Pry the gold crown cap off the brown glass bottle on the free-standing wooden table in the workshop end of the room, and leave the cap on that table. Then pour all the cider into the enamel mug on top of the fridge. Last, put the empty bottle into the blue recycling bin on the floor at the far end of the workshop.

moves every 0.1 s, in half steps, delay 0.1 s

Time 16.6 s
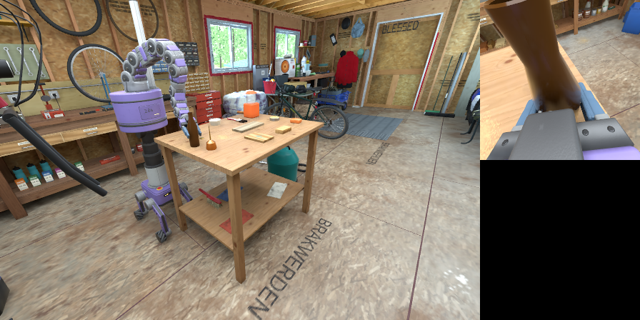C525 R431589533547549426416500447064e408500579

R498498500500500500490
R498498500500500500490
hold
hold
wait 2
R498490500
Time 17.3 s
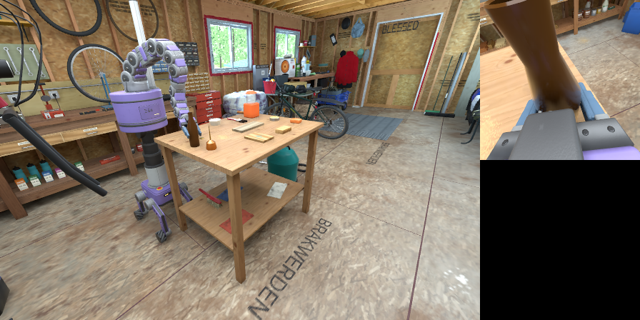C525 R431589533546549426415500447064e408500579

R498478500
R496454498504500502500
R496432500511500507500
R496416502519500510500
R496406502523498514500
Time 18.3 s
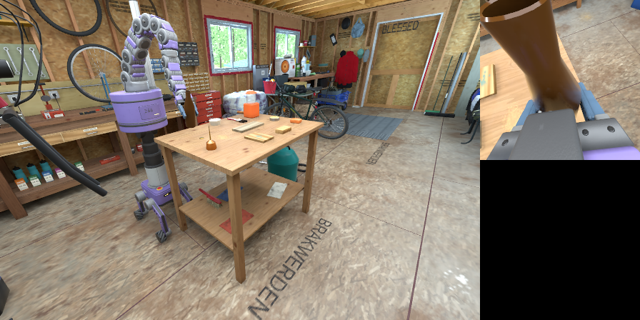C525 R429555533541574446420500440064e393448580

R474434480511472509500
R478450484509476505500
R483464490504484504500
R489480495502492502500
R494492501
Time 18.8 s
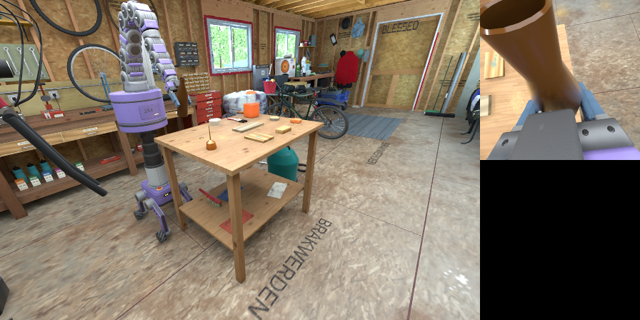C525 R424541529545580461434500425064e377436569

hold
hold
hold
hold
R498494502
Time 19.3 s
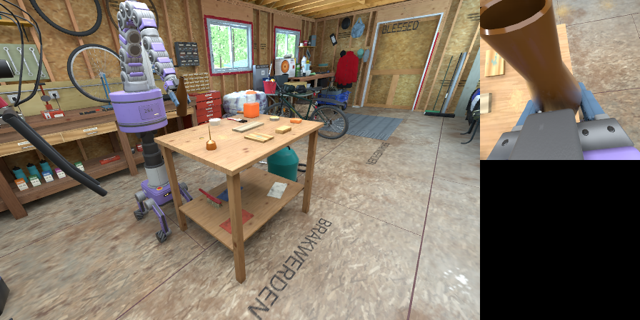C525 R423542529545581461434500425064e377436569

hold
hold
R498496502
hold
hold
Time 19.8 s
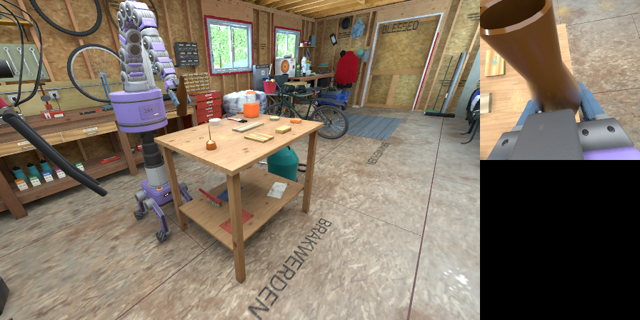C525 R424542529545581461434500425064e377436569

B497500502
B488499511
B474498523
B461497534
B451496543
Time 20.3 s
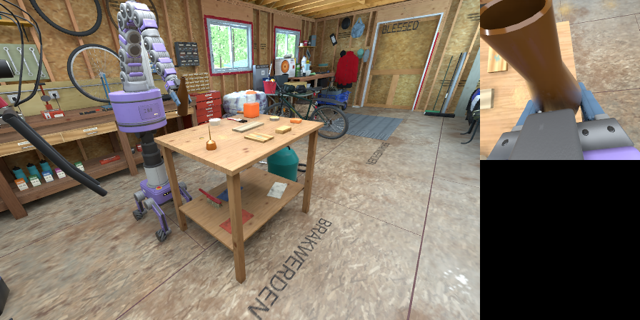C525 R423542539546581463438500422064e372436580

B444495549
B441495551
B442495550
B446495547
B455496539
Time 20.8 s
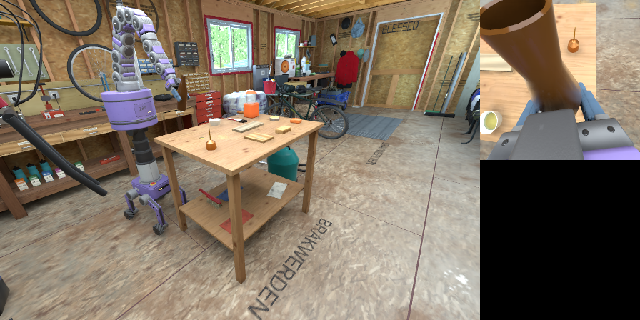C525 R411541579552581472453500412064e355436608

B467497529
B481499517
B493500507
B499503506
B498507512
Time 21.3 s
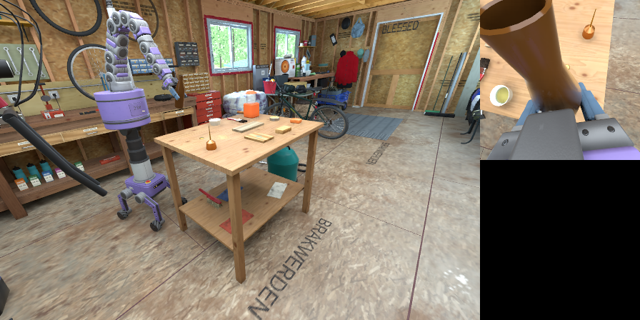C525 R405542594554581477460500408064e349436618

B496511520
B493514528
B491518536
B489521543
B487524549
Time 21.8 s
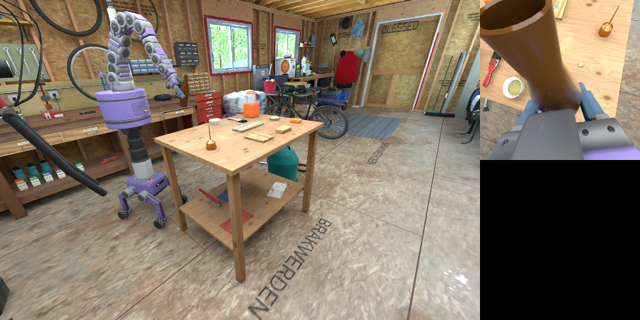C525 R409542616556581483470500405064e351436637

B485526556
B484529561
B482532566
B481534570
B480535574
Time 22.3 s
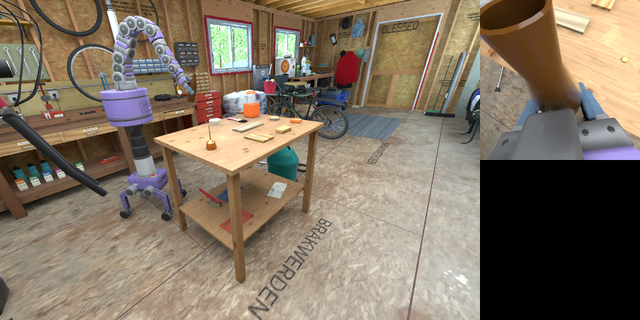C525 R412542667559581496492500400064e350436676

B479537578
B478538580
B477539581
B477539582
B477539583
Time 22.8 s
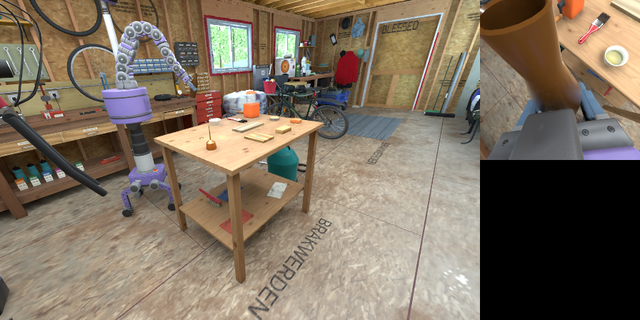C525 R396542733557581513522500403064e335436723

B478539583
B478538581
B478537579
B479536576
B480535573
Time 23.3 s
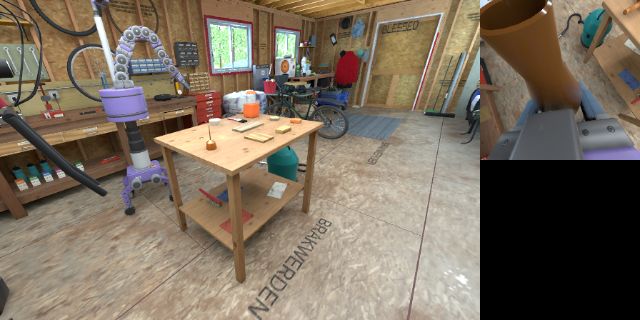C525 R365542787552581529549500413064e312436756

B481533569
B483531564
B485528558
B486525553
B488522547
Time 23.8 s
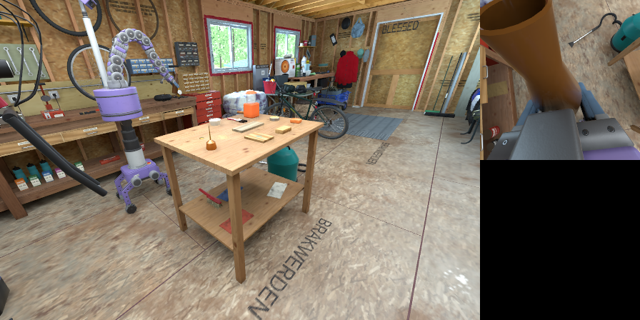C525 R321542830542581542571500429064e276436787

B490519540
B492516532
B493513525
B495509518
B498505510
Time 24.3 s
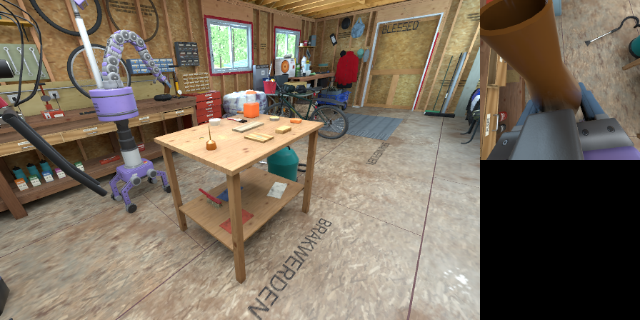C525 R297542845536581547579500439064e260436796

hold
hold
hold
hold
hold
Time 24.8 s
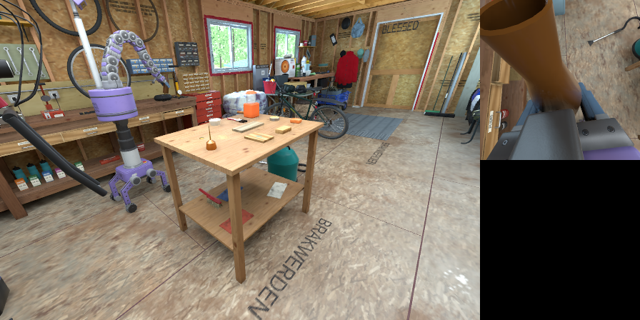C525 R295542846535581547580500440064e259436796

hold
B502500500
B505500500
B510499501
B515499501
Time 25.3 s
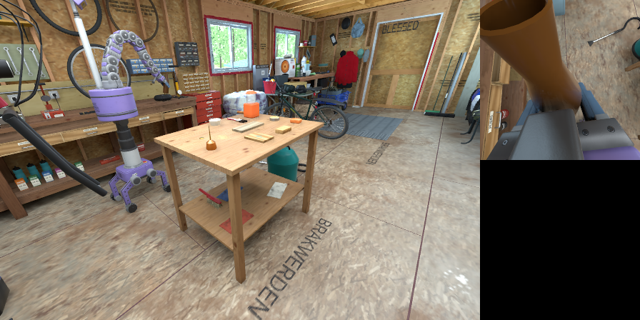C525 R296541847535581547580500440064e260436799

B520499501
B524499502
B529499502
B533499502
B537498502
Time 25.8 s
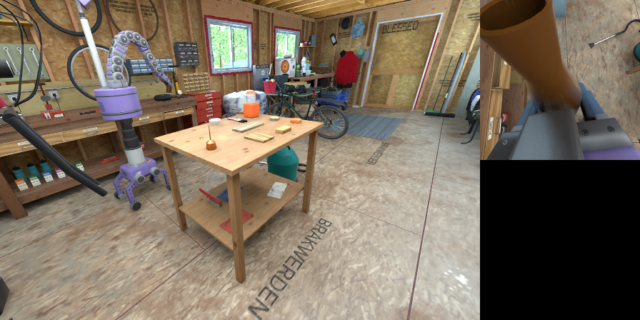C525 R303541858535581548580500441064e269436810

B541498503
B544498503
B548498503
B552498503
B555498504
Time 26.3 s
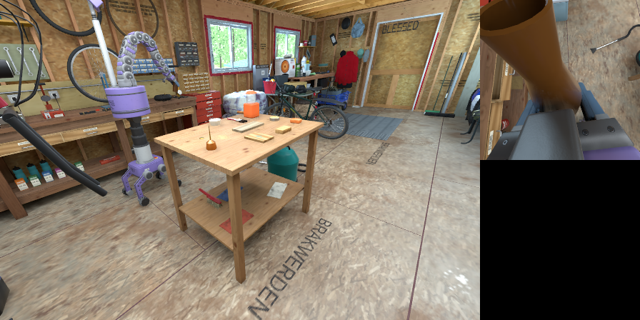C525 R315541875535581548581500441064e280436825

B558498504
B561498504
B564498504
B566497504
B568497504
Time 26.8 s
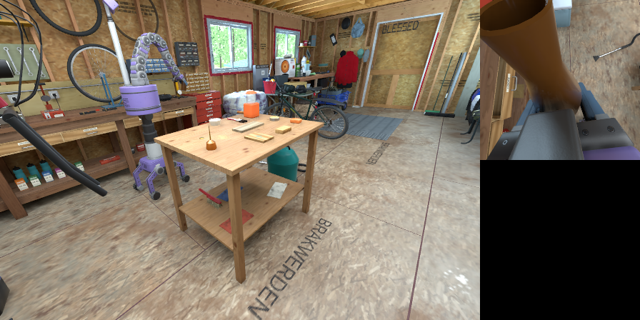C525 R336542905534581548582500443064e303436858

B570497504
B571497505
B572497505
B573498505
B574498505
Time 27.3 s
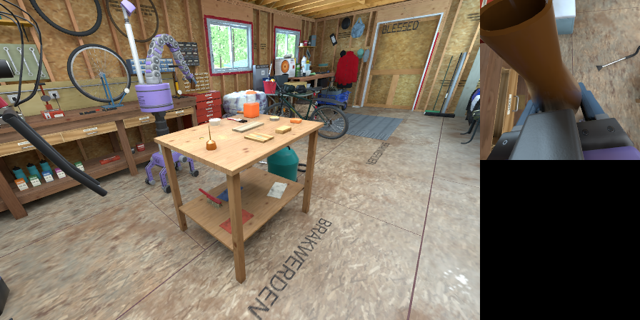C525 R357542938533581549583500444064e326436890

B574497505
B575497504
B575497504
B574497505
B572497505
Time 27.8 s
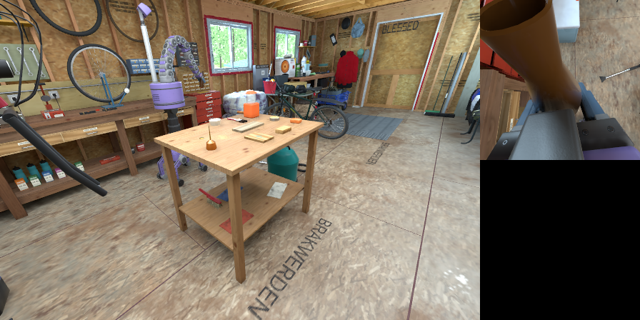C525 R379542973532581550584500446064e349436924

B572497505
B571498505
B569498504
B567497504
B565497504
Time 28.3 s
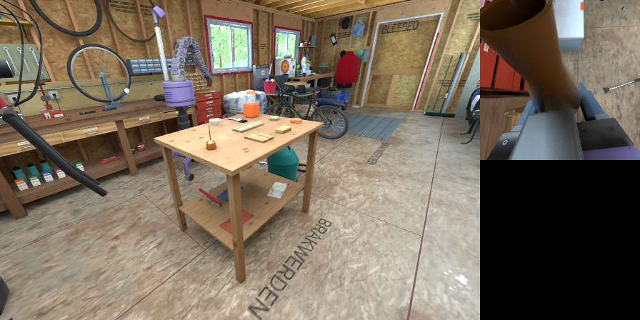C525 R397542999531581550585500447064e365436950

B562498504
B559498504
B557498504
B554498503
B550498503
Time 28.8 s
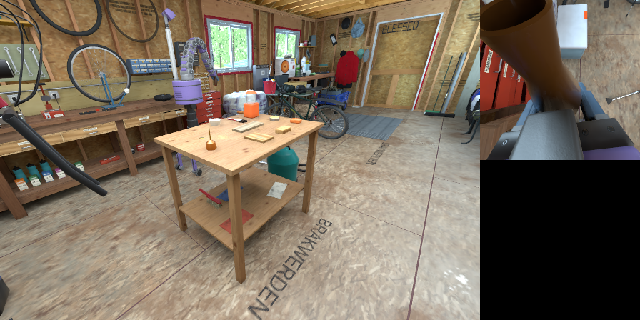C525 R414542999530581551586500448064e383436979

B546498503
B543498503
B539498503
B535499502
B531499502
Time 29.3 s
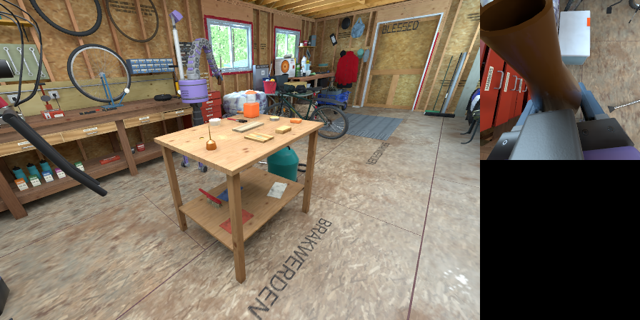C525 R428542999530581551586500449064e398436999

B527499502
B522499501
B517499501
B513499501
B508500501
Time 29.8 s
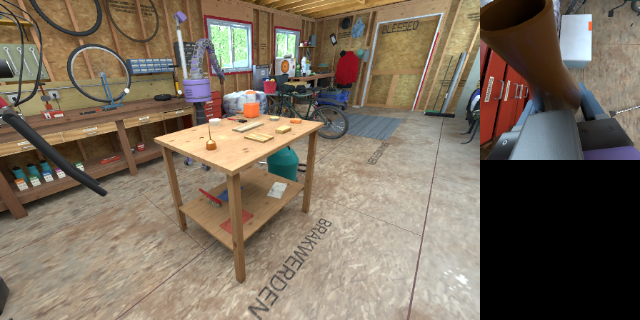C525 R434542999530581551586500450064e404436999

B504500500
B503500498
B506500494
B512499490
B518499485
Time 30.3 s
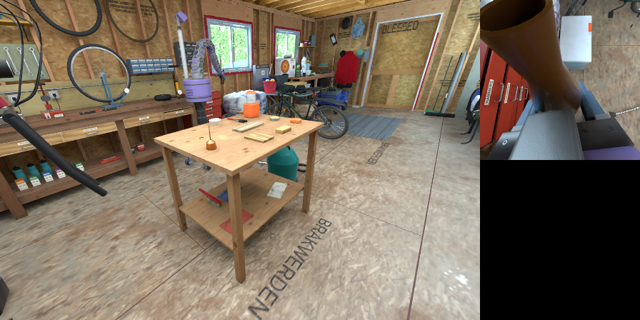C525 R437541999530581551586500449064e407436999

B524499480
B530498475
B535498471
B539497467
B544497463
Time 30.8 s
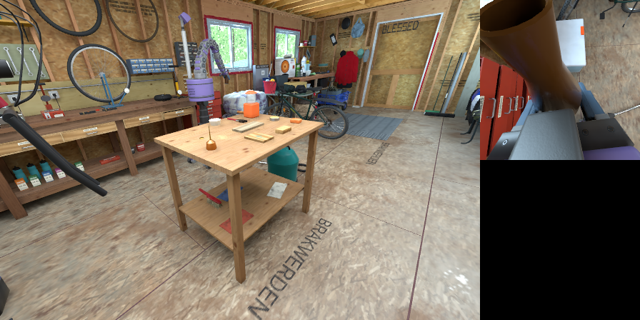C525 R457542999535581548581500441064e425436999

B549496460
B553496456
B557495453
B560495450
B563494447
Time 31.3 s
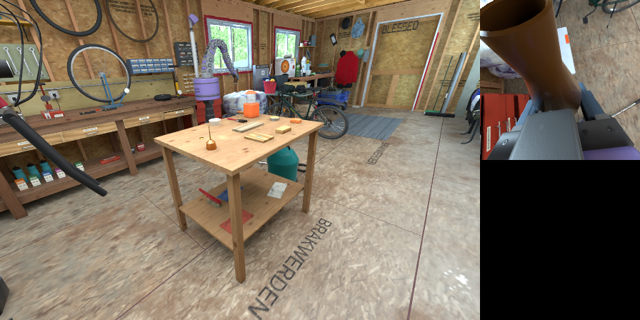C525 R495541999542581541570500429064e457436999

B566494445
B568494443
B570494442
B571493441
B572493440
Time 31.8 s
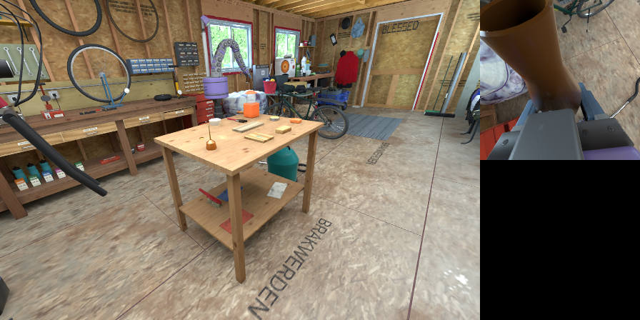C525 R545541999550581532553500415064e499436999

B573493439
B573493439
B572493439
B572493440
B571493441
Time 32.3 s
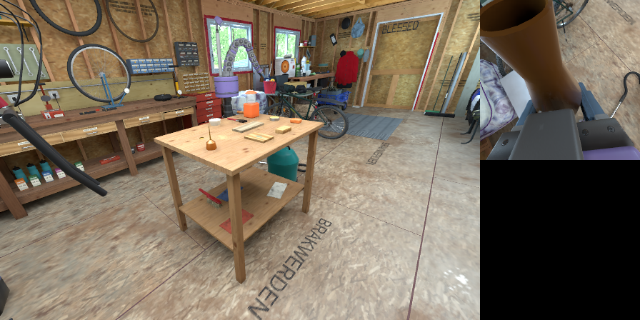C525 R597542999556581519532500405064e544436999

B569494443
B566494444
R496494496 B564494446
B561494449
B558495452
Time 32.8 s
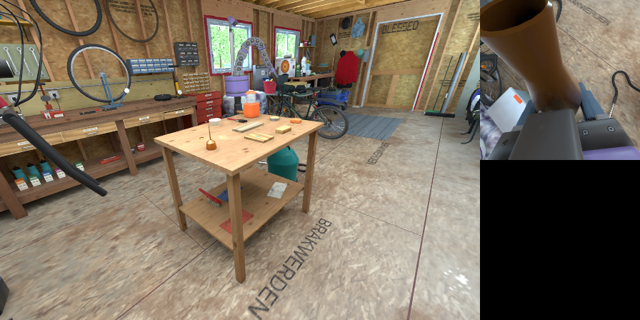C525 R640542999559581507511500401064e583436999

B554496455
B550496458
B545497462
B541497466
B536498470
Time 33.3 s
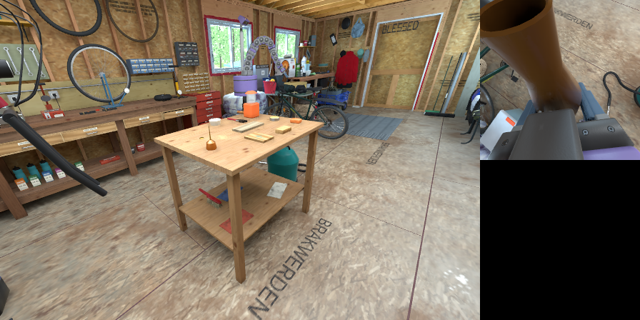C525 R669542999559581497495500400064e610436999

B531498474
B526498478
B521499483
B515499488
B509499492
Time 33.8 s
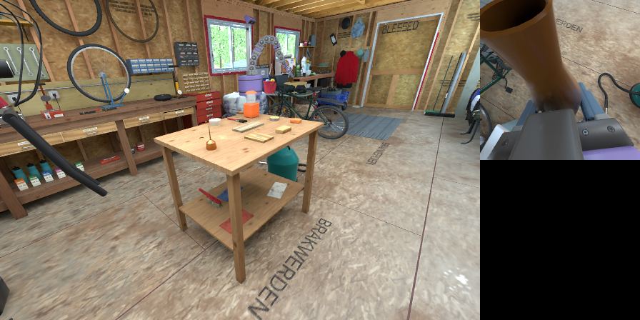C525 R683542995558581492487500401064e622436999

hold
B502501499
B505501499
B510501498
B514501497
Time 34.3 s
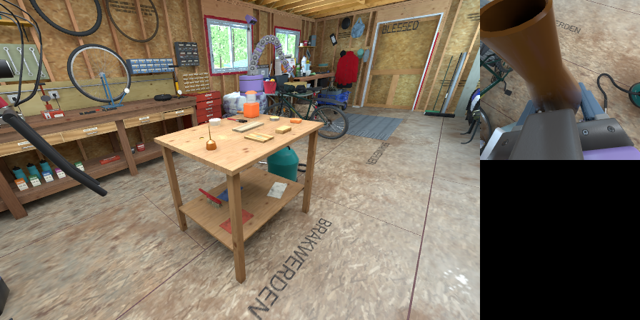C525 R685541993559581491485500401064e625436999

B518502496
B522502496
B526503495
B530503494
B533503493
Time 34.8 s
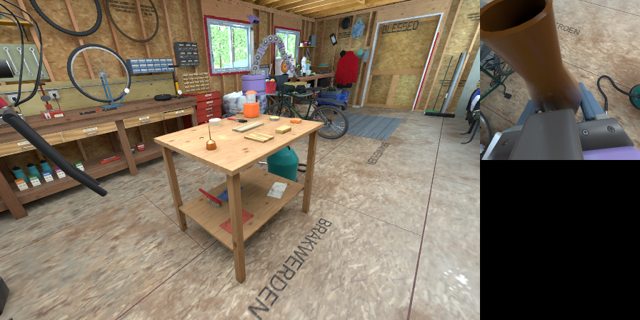C525 R696542990558581490484500401064e638436999

B537504492
B541504491
B544504491
B547505490
B550505489
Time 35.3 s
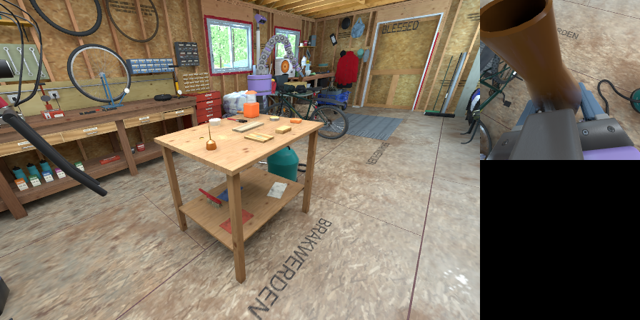C525 R718542983558581489480500402064e660436994

B553505489
B556506489
B559506488
B561506487
B563506486
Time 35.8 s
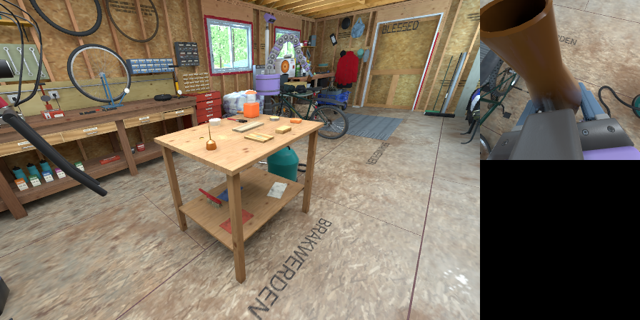C525 R747542974557581486476500403064e690436986

B566506486
B568506486
B569506485
B570507485
B572507485
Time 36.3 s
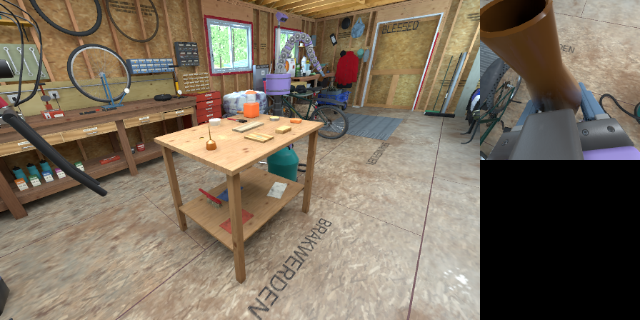C525 R781542960556581483471500404064e726436975

B573507485
B573507485
B574507484
B575507484
B575507484
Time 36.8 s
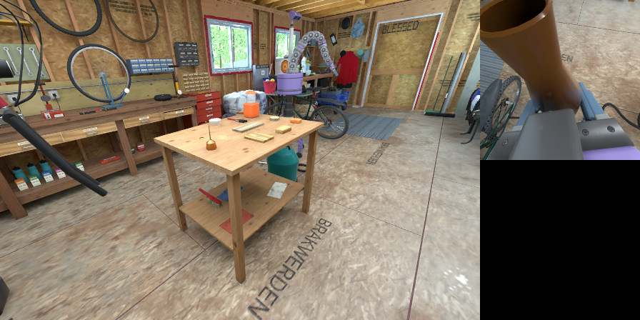C525 R818541943555581479465500406064e764436961

B575507484
B575507484
B574507485
B573507485
B572507485
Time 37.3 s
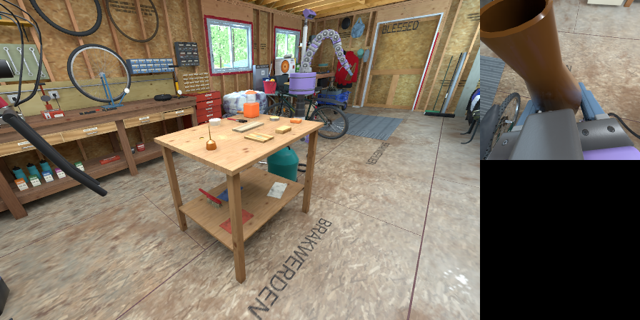C525 R854542923554581476460500408064e801436945

B571506485
B570506485
B568506485
B566507486
B564507487
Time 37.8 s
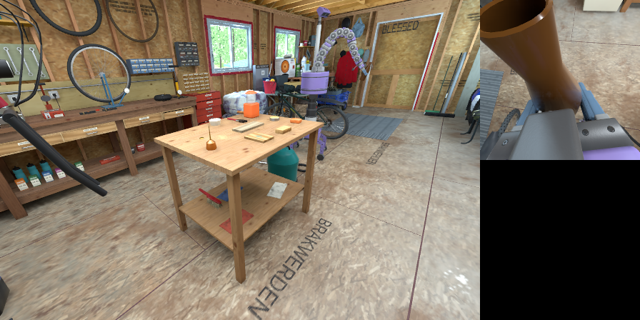C525 R887542902553581473454500411064e835436927

B562506487
B560505487
B558505488
B555505489
B551505489
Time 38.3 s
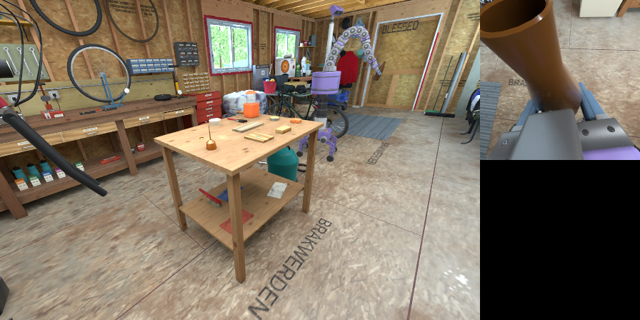C525 R912542885551581471451500413064e858436914

B548505489
B545505490
B542505491
B539504492
B535503493
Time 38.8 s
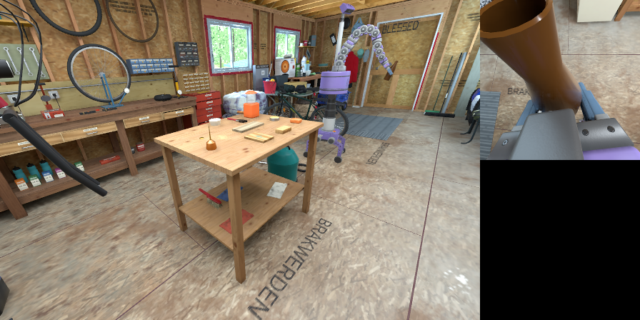C525 R934542868550581469447500415064e883436898

B531503494
B528503494
B524502495
B520502496
B515502497
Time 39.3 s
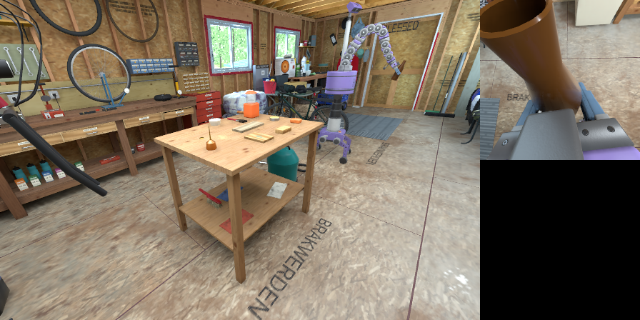C525 R946542858549581468445500416064e895436890

B511501497
B508501498
hold
hold
hold
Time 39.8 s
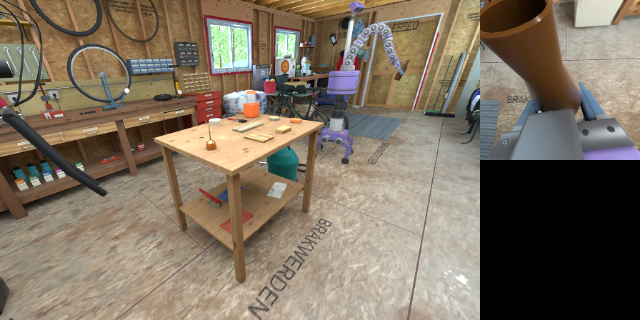C525 R950542855549581467444500417064e898436888

hold
hold
hold
B503499500
B507498499
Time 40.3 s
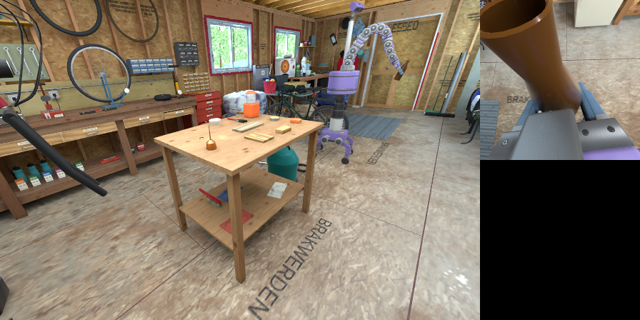C525 R950542855549581467444500417064e899436888

B511496498
B515495498
B520493498
B524492497
B528491497
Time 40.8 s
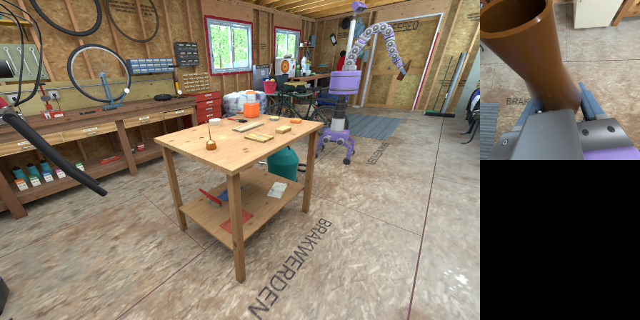C525 R954541847549581467444500417064e904436879

B532490497
B535488496
B539487495
B542486495
B546485495
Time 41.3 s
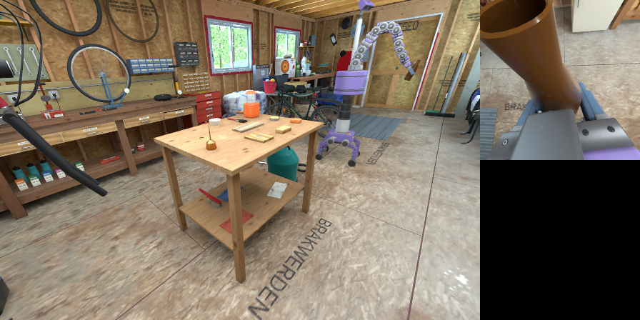C525 R965541829548581466443500418064e916436861

B549483494
B552482493
B554481493
B557481493
B560480493
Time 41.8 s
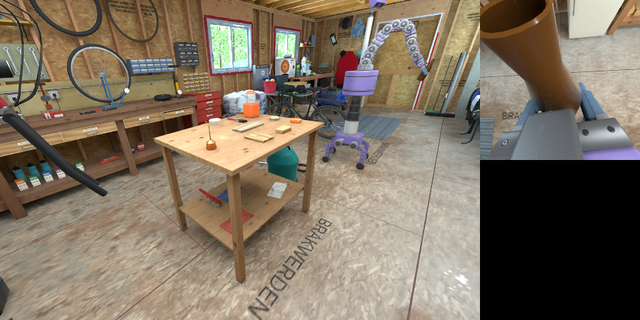C525 R979542805548581465441500419064e929436840

B562479493
B564478493
B566478492
B567477492
B568477492
